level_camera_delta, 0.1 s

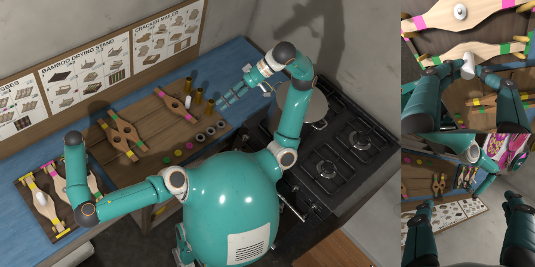R 218 964 782, -63 75 -21, -34 -51 -79, 126, tips 0 -75 146, 12 74 147, -12 74 147. L -304 1482 745, 3 100 -2, -44 3 90, 18, tips 0 20 145, 12 -15 146, -12 -16 146. Base. Camera 1600, 11 83 54, 99 -13 0

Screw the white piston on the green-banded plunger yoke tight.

R500500500i500500500m500500500 L501501498500558500485t500484494i500513495m500513495 B500500500
